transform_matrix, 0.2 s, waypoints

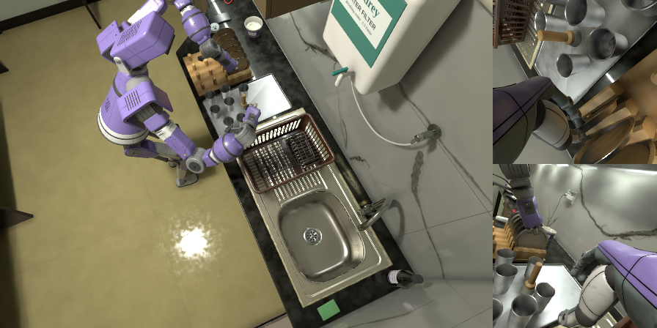R 471 -314 1055, 13 37 -92, 66 66 36, 56, tips 15 12 125, 24 83 125, 7 83 125, -10 40 66. L 527 56 999, 49 57 -66, -31 82 48, 0, tips 14 -38 123, 23 -52 125, 6 -54 125, -10 -43 55. Base. Camera 203 -968 2293, 12 33 -94, 92 -39 -2
right matrix: -0.742 0.656 0.134 0.471 0.652 0.661 0.372 -0.314 0.156 0.363 -0.918 1.055; gripper: 0.056; thumb: 0.015 0.012 0.125; index: 0.024 0.083 0.125; middle: 0.007 0.083 0.125; ring: -0.010 0.040 0.066
left matrix: -0.816 -0.313 0.485 0.527 0.028 0.818 0.575 0.056 -0.577 0.483 -0.659 0.999; gripper: 0.000; thumb: 0.014 -0.038 0.123; index: 0.023 -0.052 0.125; middle: 0.006 -0.054 0.125; ring: -0.010 -0.043 0.055
base: 0.000 0.000 0.000

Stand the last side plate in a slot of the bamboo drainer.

right matrix: -0.721 0.688 0.082 0.493 0.673 0.667 0.319 -0.285 0.165 0.285 -0.944 1.058; gripper: 0.068; thumb: 0.015 0.005 0.125; index: 0.024 0.089 0.125; middle: 0.007 0.089 0.125; ring: -0.010 0.041 0.065
left matrix: -0.817 -0.313 0.484 0.526 0.027 0.818 0.575 0.057 -0.576 0.482 -0.660 1.001; gripper: 0.002; thumb: 0.014 -0.037 0.123; index: 0.023 -0.054 0.125; middle: 0.006 -0.056 0.124
